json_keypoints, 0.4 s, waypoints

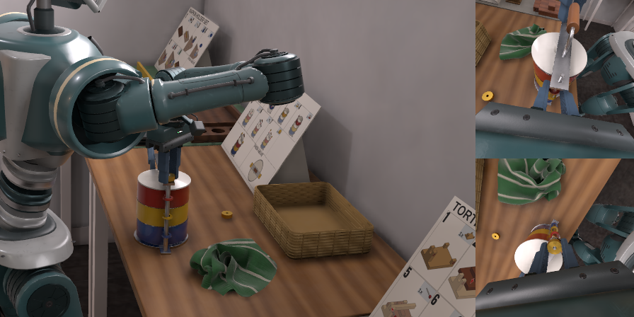R 276 -80 1040, 0 0 -100, -93 -37 0, 25. L 340 64 992, -30 -70 -64, -92 40 0, 21. Base. Camera -531 -1379 1668, 57 74 -35, 81 -58 8
{"right": {"points": [275.9, -79.7, 1160.0, 297.3, -71.9, 1040.0, 255.0, -88.6, 1040.0]}, "left": {"points": [376.3, 148.7, 1069.0, 320.8, 72.8, 991.7, 358.8, 56.2, 991.8]}, "base": [0.0, 0.0, 0.000]}

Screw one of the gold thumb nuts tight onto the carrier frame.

{"right": {"points": [276.2, -79.9, 1160.0, 291.5, -88.6, 1040.0, 262.7, -70.2, 1039.9]}, "left": {"points": [376.4, 148.9, 1069.0, 325.2, 71.0, 991.8, 354.7, 58.2, 991.8]}, "base": [0.1, 0.0, 0.000]}
